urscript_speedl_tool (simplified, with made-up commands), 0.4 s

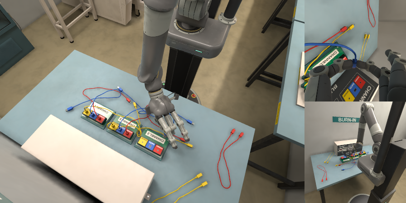R 79 705 234, 30 70 -64, 41 -71 -58, 7, tips 0 -18 157, 30 95 176, 0 12 159, -30 95 176. Base. Camera 839, 1 87 49, 100 -1 0

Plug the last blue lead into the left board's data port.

speedl(in_tool([-0.046, -0.016, -0.007, -0.02, -0.23, 0.58]), a=5)
rq_move(255)
set_thumb([0.000, 0.000, 0.000])
set_index([0.000, 0.000, 0.000])
set_middle([0.000, 0.000, 0.000])
set_ring([0.000, 0.000, 0.000])
set_base([0.000, 0.000, 0.000])
